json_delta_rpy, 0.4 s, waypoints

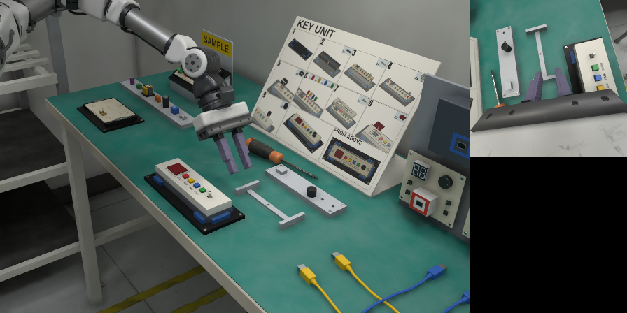R 658 -210 65, 0 -63 -78, -100 0 0, 26. Base. Camera 101 -936 602, 52 70 -49, 81 -59 2

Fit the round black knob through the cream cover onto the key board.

{"arm": {"position": {"x": 103.9, "y": -105.5, "z": -8.6}, "rotation": {"roll": -2.5, "pitch": -0.3, "yaw": -0.1}, "grip": 0.30}}
